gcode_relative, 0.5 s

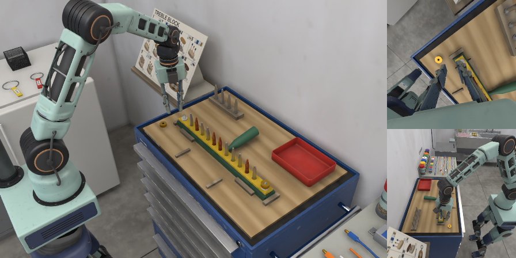R 511 123 105, 0 0 -100, 94 -35 0, 32. Base. Camera -55 -866 905, 43 65 -63, 81 -58 -6

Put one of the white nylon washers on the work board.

G91 G1 X23.9 Y-17.9 Z-31.8 A0.2 B-0.1 C-20.6 S31.6
